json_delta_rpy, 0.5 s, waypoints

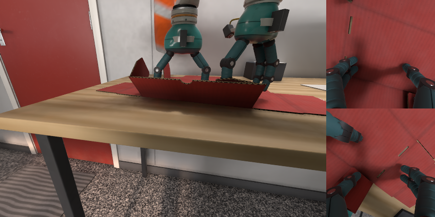R 504 -131 38, 1 0 -100, 51 -86 0, 89, tips 0 -54 145, 12 53 146, -12 52 146. L 551 9 18, 1 0 -100, 1 -100 0, 101, tips 0 59 146, 12 -59 147, -12 -60 146. Base. Camera 177 11 98, 93 11 -35, 12 -99 0

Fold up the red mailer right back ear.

{"right": {"position": {"x": 31.2, "y": -48.5, "z": 59.4}, "rotation": {"roll": 2.8, "pitch": 1.4, "yaw": -9.2}, "grip": 0.41, "thumb": {"thumb_x": 0.0, "thumb_y": 13.8, "thumb_z": -7.2}, "index": {"index_x": 0.0, "index_y": -24.2, "index_z": -16.0}, "middle": {"middle_x": 0.0, "middle_y": -25.3, "middle_z": -15.8}}, "left": {"position": {"x": -0.2, "y": 1.5, "z": -12.8}, "rotation": {"roll": -0.5, "pitch": 0.4, "yaw": 0.1}, "grip": 0.68, "thumb": {"thumb_x": 0.0, "thumb_y": -5.0, "thumb_z": 0.0}, "index": {"index_x": 0.0, "index_y": 6.0, "index_z": 1.0}, "middle": {"middle_x": 0.0, "middle_y": 5.2, "middle_z": 0.8}}}
